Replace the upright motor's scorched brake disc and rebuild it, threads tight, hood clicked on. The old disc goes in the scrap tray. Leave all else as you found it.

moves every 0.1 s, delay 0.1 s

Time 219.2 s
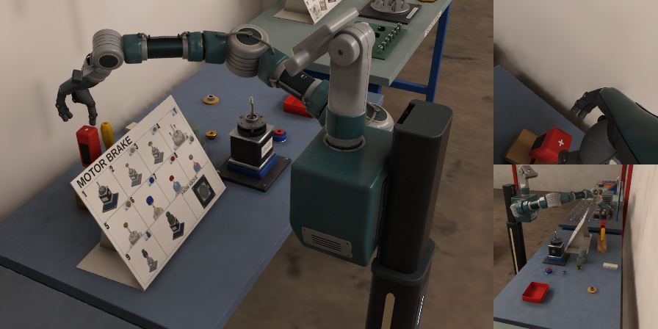C535 R393699585500600500408500539058t515510624i524584626m506583625r490540566l479539559e499656588

hold
hold
R501500499
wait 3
R507506496
R512512494500501500500
R511518495
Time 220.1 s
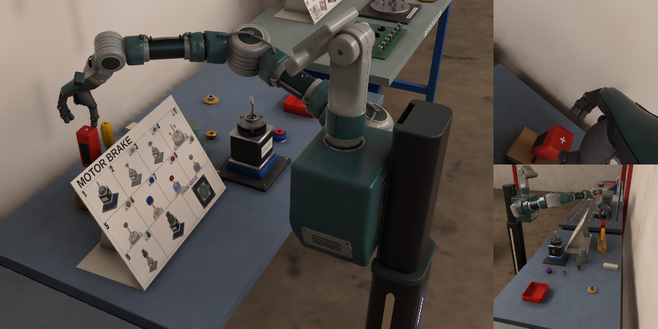C535 R395701585500600500408500539058t515510624i524584626m506583625r490540566l479539559e500656589

R506522497
R502526497e499509503
R500525498e498509501
R500522499e497510501
R501519499e499510502
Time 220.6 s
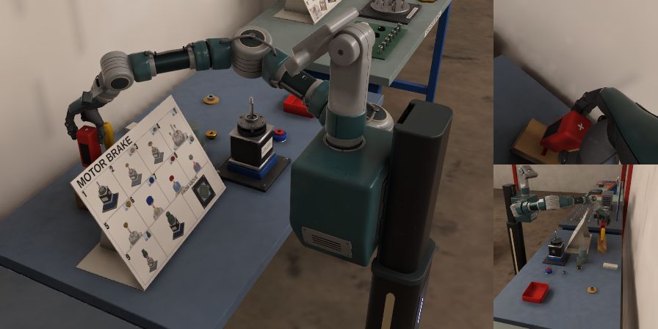C535 R397713584500600500408500539058t515510624i524584626m506583625r490540566l479539559e502659593

R501511499
hold
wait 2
Rt500505500i500495500m500495500
hold
Rt500505500i500495500m500495500
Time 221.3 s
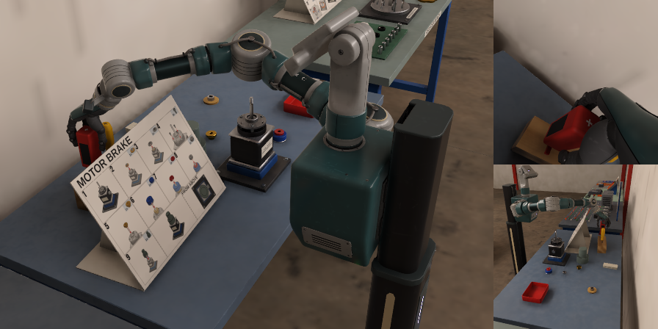C535 R397717584500600500408500539056t515511624i524582626m506582625r490540566l479539559e502661594

Rt500504500i500495500m500495500
Rt500504500i500495500m500495500
Rt500504500i500495500m500495500
Rt500504500i500494500m500495500
Rt500504500i500494500m500501500
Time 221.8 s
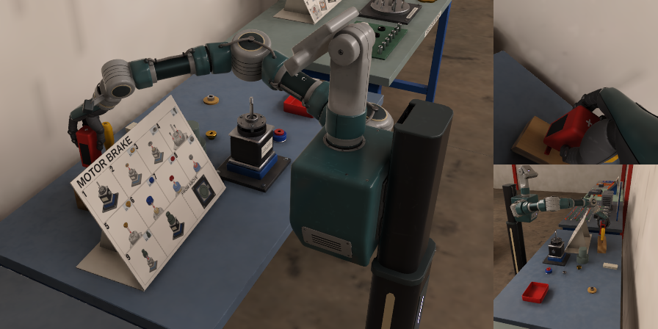C535 R397717584500600500408500539041t515518624i524574626m506574625r490540566l479539559e502661594

Rt500510499i499495499m500495499
Rt503535489i498484495m499484494r500500498l500500498
Rt506553473i497473489m499473488r500500497
Rt508558466i497469487m499471485l500500497
Rt508558466i496467487m499469485r500500497
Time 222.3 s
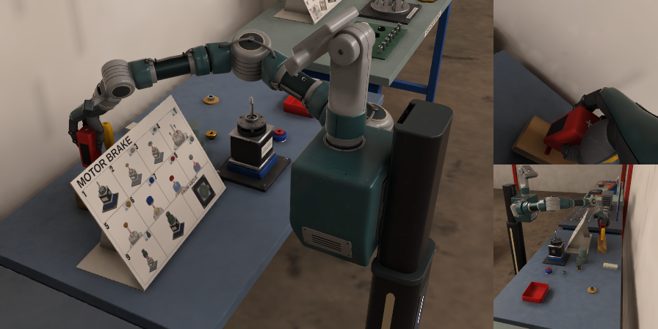C535 R397717584500600500408500539035t515521624i524571625m506572625r490540564l479539558e502661594

Ri494467487m498468485r500500497l501501498
Rt510558465l501501498
R501500499500500500500t511559464r500500497l501501498
hold
Rm499470485r500501497l500500498
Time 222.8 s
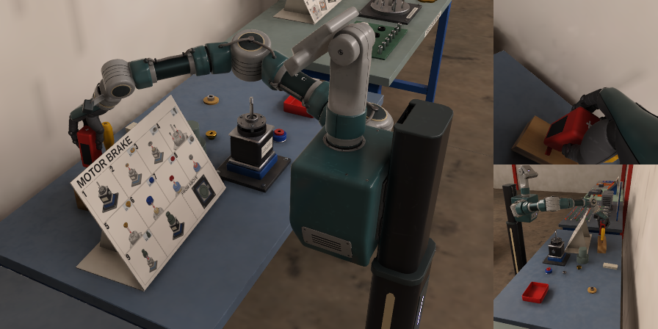C535 R397717584500600500408500539035t514521625i525570625m506571625r490540561l479540555e502661594

R501498499
R501489498r500501498l500500498
R500478498
R500466498
R501462498t511559463r500501499l500501499
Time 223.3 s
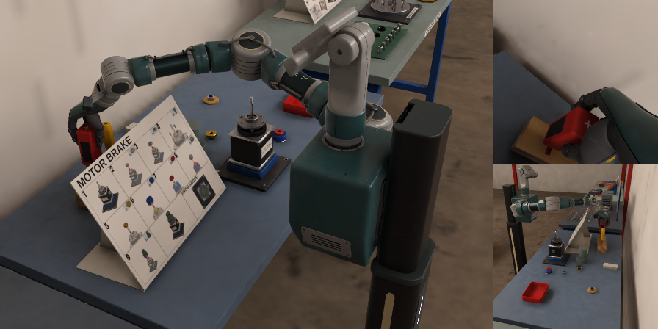C535 R397714584500600500408500539035t514521625i526569625m510571625r490541557l479541552e502660593

R501462498
R502463499e500485493
R507461501t512559463r499501499e504483496
R514458503e509482500
R523456508500501500500e517481507
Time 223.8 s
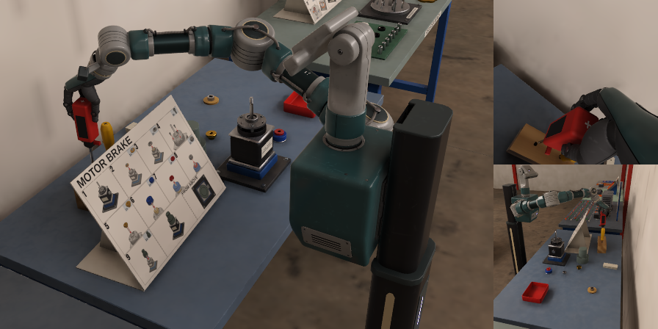C535 R398695584500600500408500539035t515520625i526569625m510571625r490542556l478542551e503652591

R530456512500502500500e523480511
R534455513500502500500e527482513
R535456512500502500500e525483511
R534456512500502500500e524483508
R533456513500502500500e523484506
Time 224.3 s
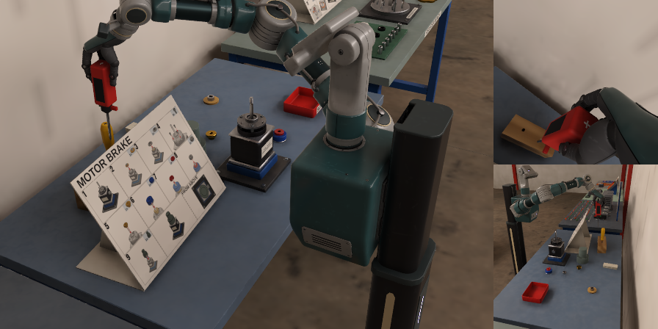C535 R413672591500600500409500542035t519520625i526570625m510570625r490542556l478542551e516642597

R533456513e522485505
R534457513500502499500e522486504
R538461514500502499500e525488506
R542467516500502500500e529492509
R547479519500503500500e535498515
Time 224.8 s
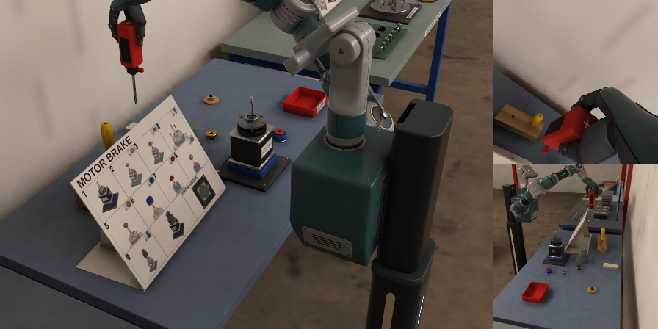C535 R431650599500600500411500546035t519520625i526570625m510570625r490542556l478542551e529633600

R549491521500503500500e539504519
R547507520500503500500e541512522
R543522517500503499500e541519522
R533536513e536524521
R524545509500501500500e530527519
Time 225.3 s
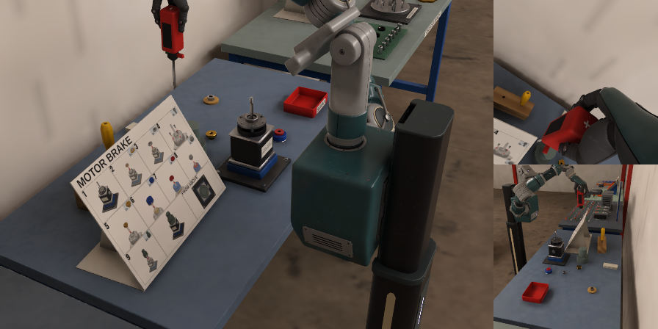C535 R455649609499600500414500550035t519520625i526570625m510570625r490542556l478542551e551637610

R518551507500501500500e527529517
R517551506500501500500e525528514
R518551506500501499500e525528512
R518550506500501500500e525528510
R518551507500501500500e525529508
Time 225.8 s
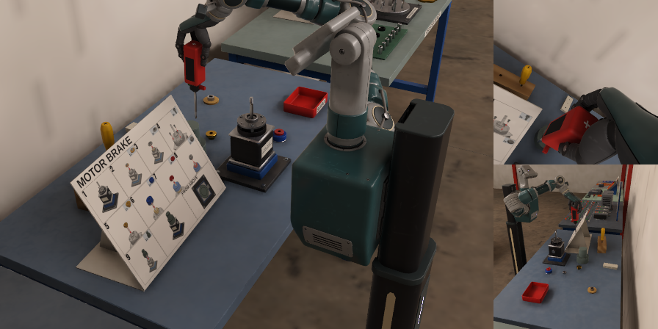C535 R466676614500600500414500552035t519520625i526570625m510570625r490542556l478542551e566651618

R518551507500501500500t506560463i494469488m495472487r500501500e524526505
R517549506
R515544505500501500500
R512535504t510560462i488472489m493470485
R509524503500501500500m492469484
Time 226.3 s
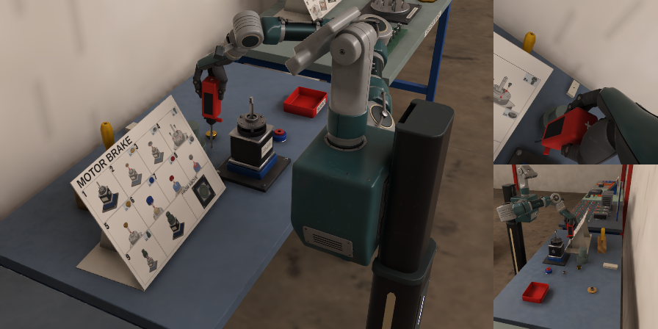C535 R475702618500600500415500553034t513520625i533566625m513571625r490543556l478542551e578665621

R505511501
Ri502467486m501473487
Rt501558464i505466486m502477489
Rt495555466i505464485
Rt492553467i504462484
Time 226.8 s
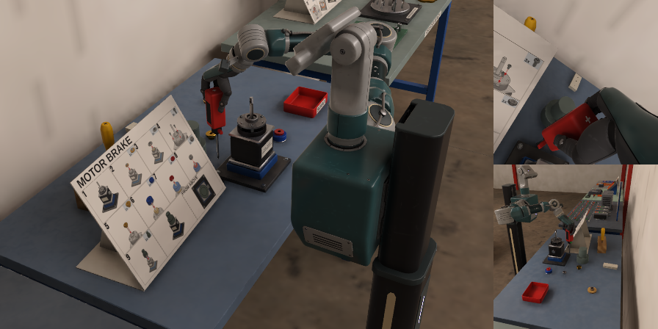C535 R478709619500600500416500554029t531525623i515573625m501565624r490543556l478542551e581668621

Rt491553467
Rt490554466i500462484m504477488
R500497499i497464485
Rt496556466m504473486
R500498498
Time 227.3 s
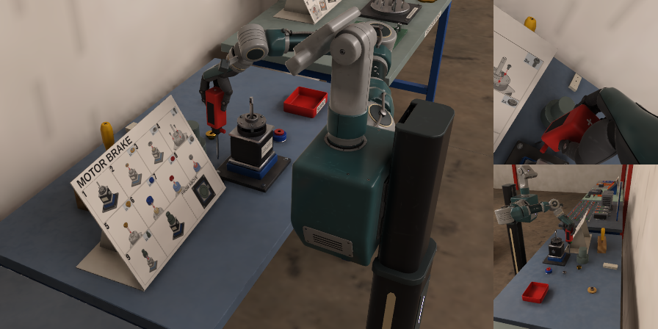C535 R478709619500600500416500554034t519522624i522573626m500570625r490543556l478542551e581668621

Rt503557467i496467487m503469485
Rt508557467i494471488
R502499498
R504502497t512558467i502468486
R507502495
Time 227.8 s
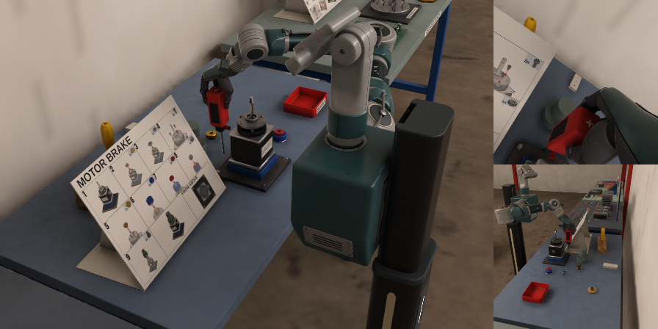C535 R478709619500600500416500554035t508521623i520570626m502572625r490544555l478542551e581668621

R508501494i498470487
R509499494
R509499494t512558467i493473489
R507498495
Rt514558466i492473489
